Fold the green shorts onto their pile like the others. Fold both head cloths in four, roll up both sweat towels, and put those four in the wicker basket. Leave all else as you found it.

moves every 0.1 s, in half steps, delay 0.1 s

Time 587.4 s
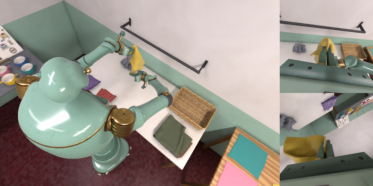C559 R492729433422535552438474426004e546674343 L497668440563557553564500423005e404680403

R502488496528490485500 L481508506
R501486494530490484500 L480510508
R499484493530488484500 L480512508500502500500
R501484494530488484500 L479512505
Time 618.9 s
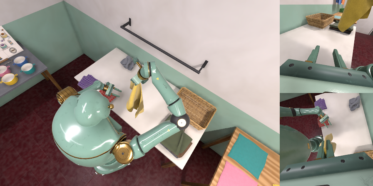C559 R499676377464588530564500577004e556656305 L471784415591536480472520406045e368755377

L520514539538500517500
L520512544543498517500
L521506551547498517500
L521502556550498516500
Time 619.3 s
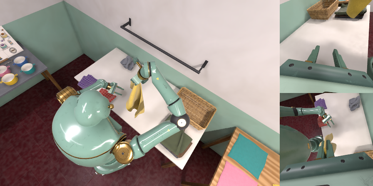C559 R499676377464588530564500577004e556656305 L475787424585552494468544416045e373755382

L521500556554498514500e521500515
L520502548558500514500e516500508
L520506537561502513500e514506498
L523510521564506510500e513512487
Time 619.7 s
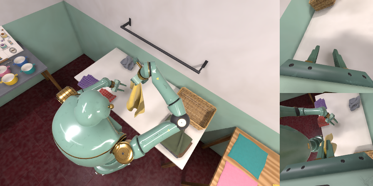C559 R499676377464588530564500577004e556656305 L480787436579558518462571441045e377756384

L526510506570512508500e511514479
L529504492572516509500e511514474
L534494481574520508500e512514472
L540480473577522503500e513514471
